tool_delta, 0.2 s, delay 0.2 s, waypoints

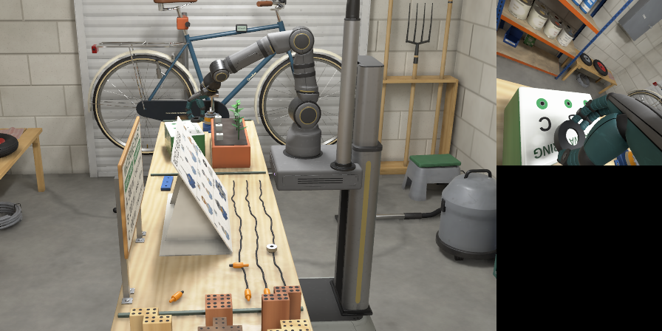R -195 613 2201, 0 100 -1, -80 1 59, 37, tips 13 14 104, 21 64 105, 5 64 105. Base. Camera 766, 0 34 94, 100 0 0

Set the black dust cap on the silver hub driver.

R389562499499500500486t501517497i499492499m500492498 B500499500
